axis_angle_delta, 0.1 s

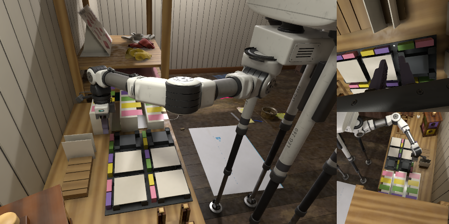R 806 -75 141, 0 16 -99, 1 -99 -16, 24. Base. Camera 697 601 659, -18 -81 -55, -98 19 4

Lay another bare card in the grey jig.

position: 5.8 -0.7 1.0; rotation: -1.00 -0.08 0.01 5.0
base: 0.0 0.0 0.0
